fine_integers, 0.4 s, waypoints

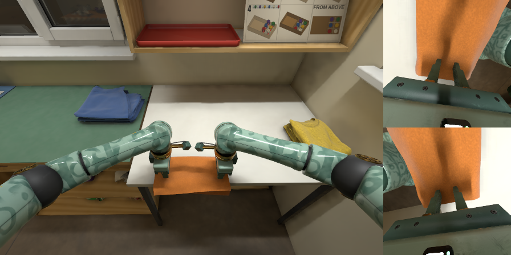R 475 -109 784, 1 0 -100, 100 0 1, 30. L 478 99 784, 0 0 -100, -100 -1 0, 30. Base. Head 0 46. Camera 152 0 1361, 70 0 -72, 0 -100 0
47451,-10892,78407,22177,22130,63,2958,47812,9872,78351,22321,-22071,-27,2989,0,0,0,-4,8005

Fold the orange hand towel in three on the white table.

47059,-10880,79735,21931,21895,405,3258,47492,9858,79684,22606,-22347,427,2997,17,-2,-1,-4,8000
